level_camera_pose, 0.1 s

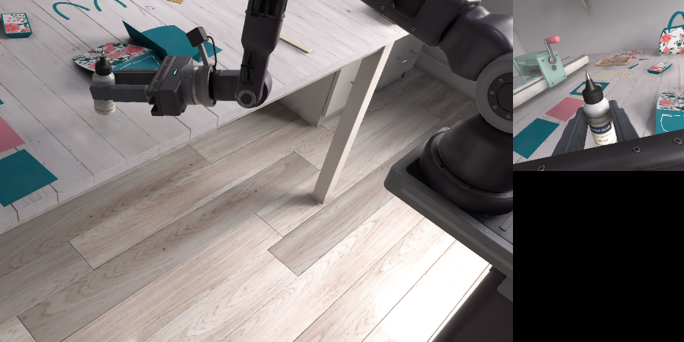R -160 531 736, -95 27 15, 15 -1 99, 34. Camera 614, 13 67 73, 98 -18 0
R460633434405527515515499599034

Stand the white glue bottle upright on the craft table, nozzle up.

R460633434405527514515500599032
